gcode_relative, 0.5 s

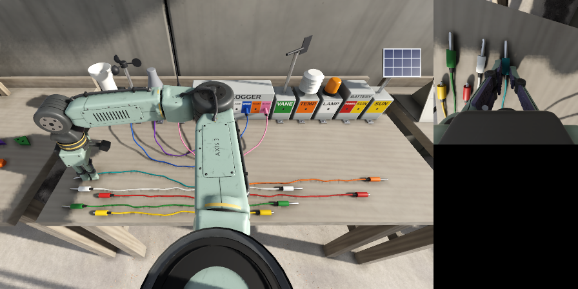R 563 410 21, -4 17 -98, 97 24 0, 14. Base. Head 0 50. Camera 232 0 563, 64 0 -77, 0 -100 0

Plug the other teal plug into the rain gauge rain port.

G91 G1 X1.0 Y-0.3 Z28.8 A-0.1 B0.3 C-4.7 S0.5
